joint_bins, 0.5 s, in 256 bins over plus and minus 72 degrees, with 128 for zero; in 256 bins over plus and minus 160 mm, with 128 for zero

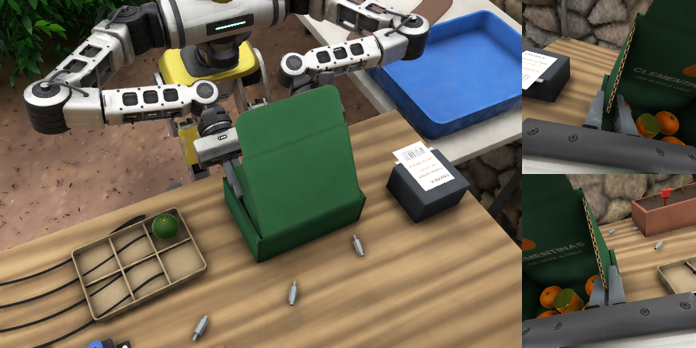R joints 100 45 -100 130 -158 80 95, 519 -131 977, 94 3 -33, 2 -100 -2, 2. L joints 93 30 -92 125 -158 98 96, 508 79 977, 94 7 -34, 8 -100 2, 16. Torso joints 291. Camera 1004 -308 1724, -55 24 -80, 39 92 2

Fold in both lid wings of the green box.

128 128 128 128 127 128 128 0 142 129 129 138 160 132 135 38 130
